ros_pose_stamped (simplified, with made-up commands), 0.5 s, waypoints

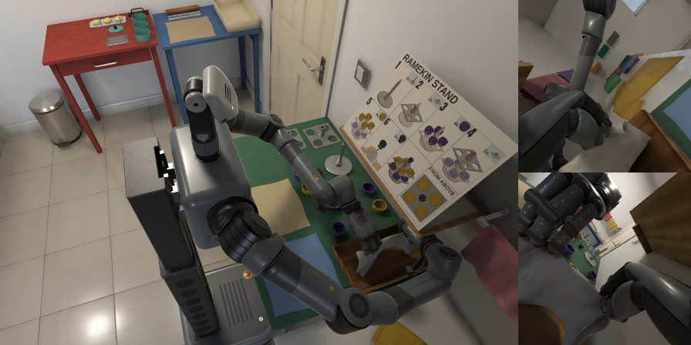R 641 -203 134, 31 35 -89, -5 93 35, 0, tips 16 47 120, 24 58 125, 6 57 124, -13 52 121. L 487 -210 124, 23 -40 -89, -3 91 -41, 0, tips 16 -47 120, 24 -57 125, 6 -57 124, -13 -52 121. Base. Camera 5 -607 1148, 18 62 -77, 95 -30 -1
right_pose: {position: {x: 0.6408, y: -0.2030, z: 0.1339}, orientation: {x: 0.004, y: 0.971, z: 0.181, w: 0.158}}
right_gripper: {position: 0.0000}
right_thumb: {thumb_x: 0.0165, thumb_y: 0.0467, thumb_z: 0.1202}
right_index: {index_x: 0.0245, index_y: 0.0578, index_z: 0.1247}
right_middle: {middle_x: 0.0056, middle_y: 0.0574, middle_z: 0.1239}
right_ring: {ring_x: -0.0130, ring_y: 0.0525, ring_z: 0.1213}
left_pose: {position: {x: 0.4867, y: -0.2100, z: 0.1244}, orientation: {x: -0.041, y: 0.971, z: -0.208, w: 0.107}}
left_gripper: {position: 0.0000}
left_thumb: {thumb_x: 0.0158, thumb_y: -0.0465, thumb_z: 0.1204}
left_index: {index_x: 0.0244, index_y: -0.0570, index_z: 0.1246}
left_middle: {middle_x: 0.0056, middle_y: -0.0568, middle_z: 0.1237}
left_ring: {ring_x: -0.0130, ring_y: -0.0522, ring_z: 0.1207}
base: {forward: 0.0000, left: 0.0000, turn_left: 0.000}

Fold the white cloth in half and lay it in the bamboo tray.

right_pose: {position: {x: 0.6424, y: -0.2422, z: 0.1686}, orientation: {x: 0.018, y: 0.951, z: 0.257, w: 0.168}}
right_thumb: {thumb_x: 0.0207, thumb_y: 0.0662, thumb_z: 0.1100}
right_index: {index_x: 0.0225, index_y: 0.0394, index_z: 0.1167}
right_middle: {middle_x: 0.0056, middle_y: 0.0505, middle_z: 0.1205}
right_ring: {ring_x: -0.0131, ring_y: 0.0524, ring_z: 0.1213}
left_pose: {position: {x: 0.4875, y: -0.2478, z: 0.1609}, orientation: {x: -0.053, y: 0.955, z: -0.260, w: 0.132}}
left_thumb: {thumb_x: 0.0209, thumb_y: -0.0672, thumb_z: 0.1096}
left_index: {index_x: 0.0224, index_y: -0.0391, index_z: 0.1166}
left_middle: {middle_x: 0.0056, middle_y: -0.0502, middle_z: 0.1207}
left_ring: {ring_x: -0.0132, ring_y: -0.0527, ring_z: 0.1204}
